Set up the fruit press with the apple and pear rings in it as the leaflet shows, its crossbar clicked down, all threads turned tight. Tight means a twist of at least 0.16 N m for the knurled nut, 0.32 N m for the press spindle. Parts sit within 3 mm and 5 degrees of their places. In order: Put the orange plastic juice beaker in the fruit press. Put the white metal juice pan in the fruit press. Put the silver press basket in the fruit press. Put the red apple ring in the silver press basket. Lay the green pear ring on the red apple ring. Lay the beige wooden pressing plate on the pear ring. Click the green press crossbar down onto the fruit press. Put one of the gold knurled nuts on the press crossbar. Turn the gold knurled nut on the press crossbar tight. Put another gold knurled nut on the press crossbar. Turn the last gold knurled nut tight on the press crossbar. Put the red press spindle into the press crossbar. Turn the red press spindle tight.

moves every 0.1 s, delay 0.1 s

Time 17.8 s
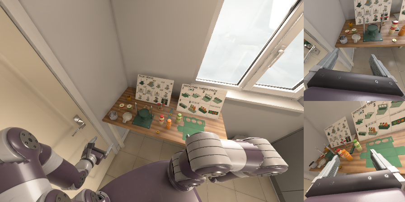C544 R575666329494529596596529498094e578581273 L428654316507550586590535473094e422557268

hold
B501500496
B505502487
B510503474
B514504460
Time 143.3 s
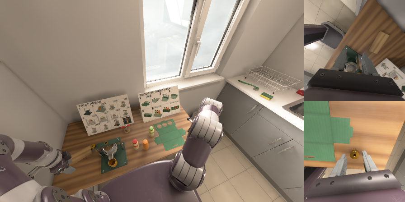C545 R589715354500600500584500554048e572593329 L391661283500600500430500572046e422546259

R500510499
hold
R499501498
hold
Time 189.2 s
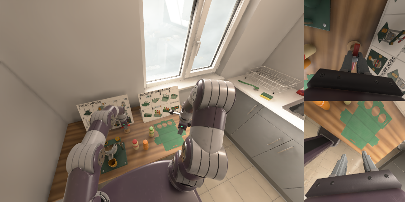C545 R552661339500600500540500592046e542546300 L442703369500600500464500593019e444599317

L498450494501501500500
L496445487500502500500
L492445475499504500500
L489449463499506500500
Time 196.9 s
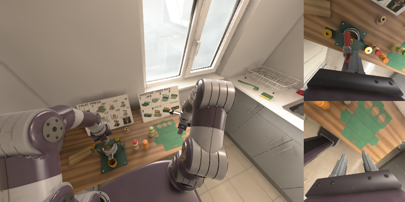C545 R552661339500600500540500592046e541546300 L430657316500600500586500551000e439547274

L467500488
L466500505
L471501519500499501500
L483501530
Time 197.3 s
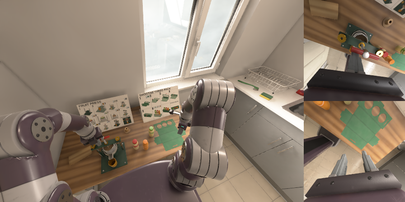C544 R552661340500600500540500592046e541546301 L418658314501600500586499551000e434547272

L497500534
L514500530
L527500521
L534500507501500500500
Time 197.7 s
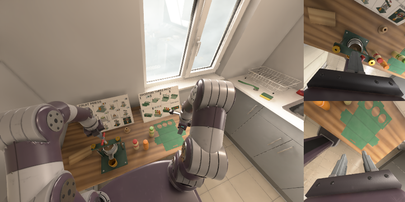C545 R552661339501600500540500592046e542546300 L419658326500600499585500552000e434550280

L535499492
L526499476
L514500466
L498500464
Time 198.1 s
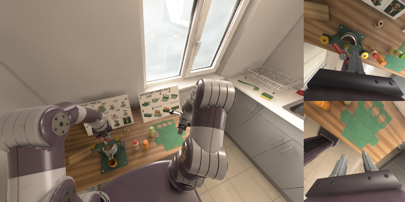C545 R552661339500600500540500592046e542546300 L431658322500600500586500552000e439549278

L484500469
L472501481
L465501493
L467500509
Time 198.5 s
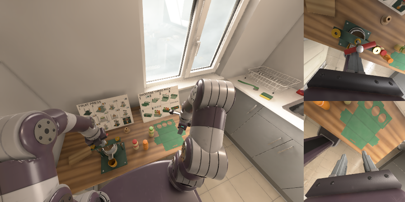C544 R551661339500600500540500592046e541546300 L423659312501600500586499552000e436546272

L474500523
L488500532
L503500534
L519500528
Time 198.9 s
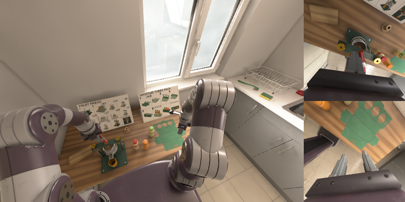C544 R552661339500600500540500592046e542546301 L416659322501600499585499552000e432550278

L530500517
L534500502
L533500487
L523500472
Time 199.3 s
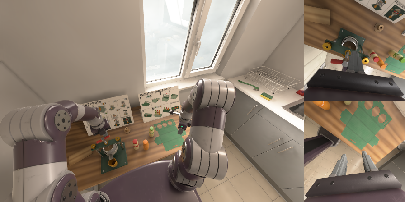C545 R552661339501600500540500592046e542546300 L427659327500600500586500552000e437551281

L510499464
L493499465
L479500471
L469501485
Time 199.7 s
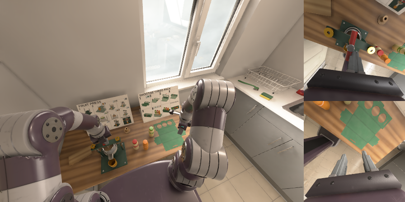C545 R552661339500600500540500592046e541546300 L429659315500600501586499552000e438547274

L465501499
L469500514
L478500526
L493500533
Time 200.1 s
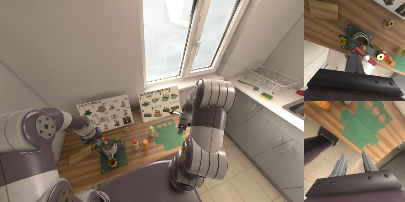C544 R552661340500600500540500592046e542546301 L417660316501600500586499552000e433548275

L508500533
L523500524
L532500513
L534500497
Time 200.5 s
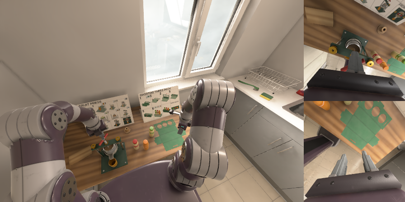C545 R552661339501600500540500592046e542546300 L422660327500600499586500552000e434552282

L530500482
L519500469
L505500463
L488500466
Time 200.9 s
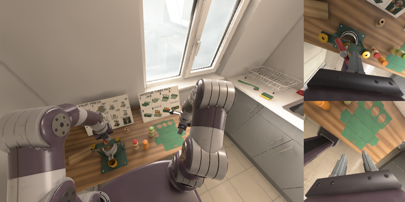C545 R552661339500600500540500592046e541546300 L431660319500600500586500552000e439549278

L475500475
L467500489
L465500504
L472500519
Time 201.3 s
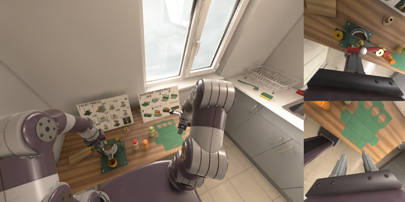C544 R551661339500600500540500592046e541546301 L421661313501600500586499552000e435547273

L483500529
L498500534
L513500531
L526500520
